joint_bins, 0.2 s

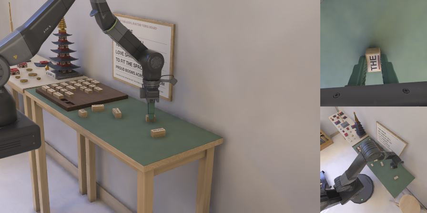R joints 10 58 75 0 47 21, 611 -158 765, 0 0 -100, -50 -86 0, 23. Torso joints 419. Base. Camera -294 -1294 1324, 60 72 -34, 77 -63 3

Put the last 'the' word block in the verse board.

128 124 129 128 131 128 23 128 128 128 128
